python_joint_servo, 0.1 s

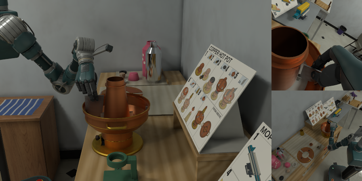R joints 35 -2 58 126 -60 -97 33, 264 -529 215, 12 -12 -98, -57 -82 3, 0, tips 15 40 124, 23 52 126, 7 53 125, -11 43 56, -22 42 51. Torso joints 739. Base. Camera -171 -1500 623, 51 79 -34, 84 -55 -1
arm.servo_j([0.605, -0.027, 1.017, 2.199, -1.050, -1.700, 0.570])
arm.gripper.move(0.000)
arm.move_thumb(0.015, 0.040, 0.124)
arm.move_index(0.023, 0.052, 0.126)
arm.move_middle(0.007, 0.053, 0.125)
arm.move_ring(-0.011, 0.043, 0.056)
arm.move_little(-0.022, 0.042, 0.051)
torso.move(0.739)
base.move(0.000, 0.000, 0.000)

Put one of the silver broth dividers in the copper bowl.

arm.servo_j([0.596, -0.036, 1.025, 2.194, -1.042, -1.687, 0.581])
arm.move_thumb(0.016, 0.054, 0.118)
arm.move_index(0.021, 0.044, 0.122)
arm.move_middle(0.005, 0.047, 0.122)
